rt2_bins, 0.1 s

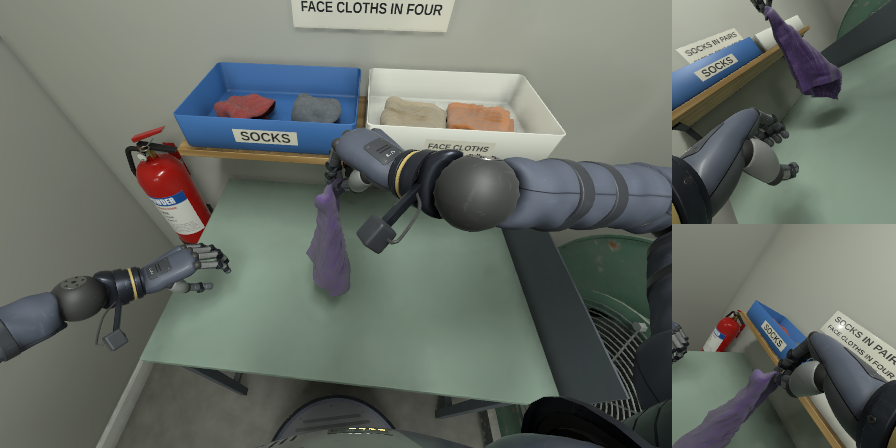R 449 -40 1191, 44 29 -85, 71 47 53, 0, tips 16 38 125, 21 52 126, 5 50 126, -13 47 122, -27 48 109. L 435 230 941, 26 -43 -87, -45 74 -50, 41, tips 15 -19 125, 21 -75 125, 4 -75 125, -12 -75 122, -27 -77 109. Base. Head -6 52. Camera 125 -7 1489, 62 -6 -78, -10 -100 0

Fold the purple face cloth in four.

0 128 128 128 128 128 128 255 128 128 128 128 128 128 128 128 128 128 128 128 128 128 128 128 128 128 128 128 128 147 128 128 128 128 128 128 128 128 128 128 128 128 128 128 128 128 128 128 128 128
